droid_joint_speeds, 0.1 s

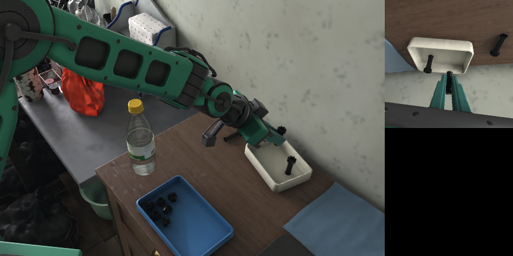R joints -65 30 -16 106 9 2 24, 782 484 84, 61 35 -71, -46 89 5, 13. Camera 636 -154 720, -7 71 -70, 99 10 0

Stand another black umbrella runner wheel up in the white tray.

[-0.03, 0.10, 0.02, 0.02, 0.11, -0.24, -0.06, 1.00]
